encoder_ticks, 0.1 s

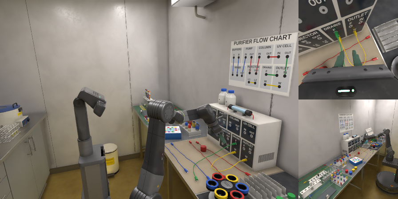R joints -31 24 76 -26 62 58, 612 162 161, 48 -16 -86, -31 -95 0, 26. Torso joints 306. Base. Camera -92 -683 683, 26 94 -23, 96 -28 -4
1697,2324,2909,1752,2748,2703,26,306,0,0,2048

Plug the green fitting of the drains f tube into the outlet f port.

1660,2284,2968,1703,2829,2910,26,306,0,0,2048
